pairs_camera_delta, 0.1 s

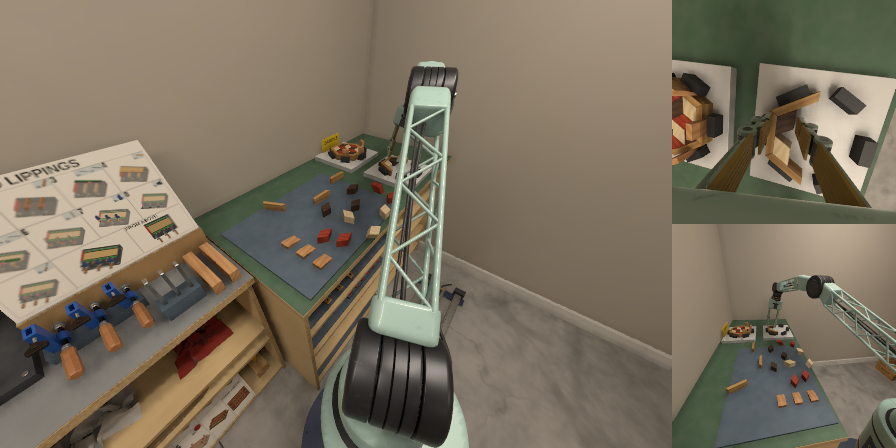R 322 -379 1223, -15 66 73, 77 54 -33, 47. Base. Head -52 41. Camera 601, 0 -75 -66

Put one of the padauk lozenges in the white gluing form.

position x=-7 y=-8 z=-15 rotation rx=+0.5 ry=+1.0 rz=-1.1 | base forward=+0 left=+0 turn_left=+0.0
